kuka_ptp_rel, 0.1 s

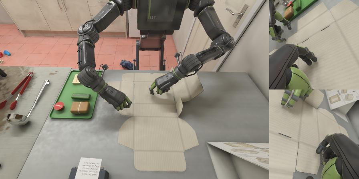R joints 67 39 -69 56 112 -63 -68, 600 -224 25, 5 11 -99, 32 94 12, 35, tips 14 13 112, 15 81 113, 6 44 74, -10 40 66, -22 39 60. L joints 63 22 -69 82 81 -62 -30, 500 -13 26, 0 0 -100, -16 99 0, 65, tips 15 -7 124, 24 -87 126, 6 -87 125, -10 -40 66, -21 -39 60. Torso joints 377. Base. Camera 952 -154 588, -63 0 -77, -1 100 1

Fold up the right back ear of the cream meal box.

L: PTP_REL {A1 -0.08, A2 0.00, A3 -0.03, A4 0.01, A5 -0.06, A6 0.08, A7 -0.01}
L: GRIP(66.2)
